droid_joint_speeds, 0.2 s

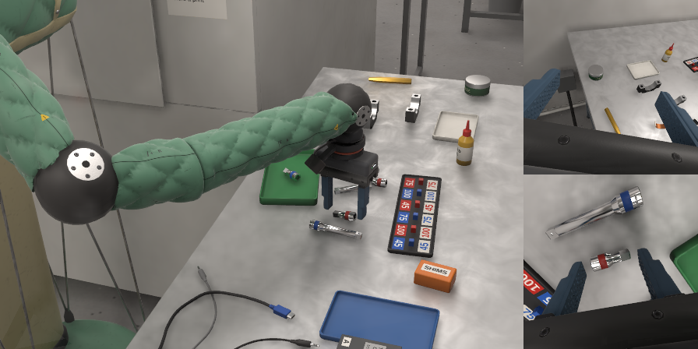R joints 51 14 -77 82 52 -87 -18, 739 107 26, 0 0 -100, -99 13 0, 60. L joints 111 28 123 104 -64 -101 22, 551 800 321, 87 -27 -41, -34 -94 -10, 110. Torso joints 915. Camera 1130 -1003 816, -39 76 -52, 90 43 -5

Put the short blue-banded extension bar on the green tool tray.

[-0.03, 0.07, 0.12, 0.23, -0.07, 0.04, 0.43, 0.49, 0.00, 0.00, 0.00, 0.00, 0.00, 0.00, 0.00, 0.00, 0.000]
